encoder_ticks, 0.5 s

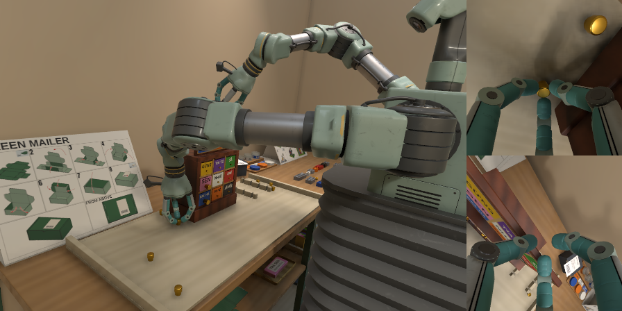R joints 131 12 -118 94 109 -73 163, 614 -26 386, 65 0 -76, 38 -87 32, 21, tips 0 -18 146, 17 9 146, -16 10 147. L joints 88 21 -115 62 129 -73 -155, 614 150 35, 0 -14 -99, 86 -50 7, 16, tips 0 15 146, 14 -8 146, -14 -8 147. Torso joints 373. Base. Camera 15 739 456, 56 -80 -24, -80 -59 9
3542,2183,705,3115,3288,1217,3900,21,0,-18,146,17,9,146,-16,10,147,3055,2286,738,2751,3512,1221,290,16,0,15,146,14,-8,146,-14,-8,147,373,0,0,2048

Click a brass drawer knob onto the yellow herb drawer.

3534,2180,702,3113,3286,1219,3900,31,0,-29,150,17,9,146,-20,10,148,3044,2283,741,2740,3507,1224,283,0,0,5,142,1,0,140,1,-1,140,373,0,0,2048
